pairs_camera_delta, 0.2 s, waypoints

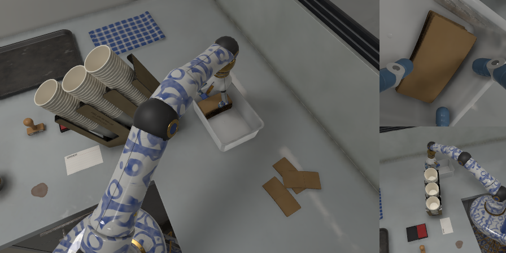R 93 -120 948, -4 40 92, -45 -83 34, 76, tips 0 -46 147, 40 23 147, -40 23 147. Base. Camera 831, -3 -52 -86

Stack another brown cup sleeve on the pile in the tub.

position x=+6 y=-10 z=-40 rotation rx=-0.4 ry=+0.3 rz=+0.4 grip=+1 index index_x=+0 index_y=+0 index_z=+0 middle middle_x=+0 middle_y=+0 middle_z=+0 | base forward=+0 left=+0 turn_left=+0.0
